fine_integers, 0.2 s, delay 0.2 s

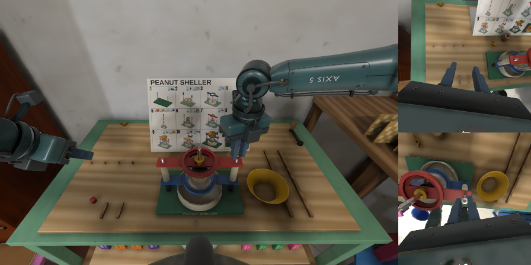R 438 -106 205, 0 1 -100, 33 -95 -1, 14. L 405 296 237, 56 -14 -82, -26 -97 0, 38. Base. Head 0 40. Camera 114 0 550, 77 0 -64, 0 -100 0
43780,-10639,20511,-30927,-5196,9,1435,40508,29562,23740,29015,-3791,9207,3798,0,0,0,8,6984

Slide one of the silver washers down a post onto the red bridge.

43769,-10637,19069,-31012,-5211,32,1162,40510,29558,23744,29014,-3791,9207,3798,-15,2,0,23,6994
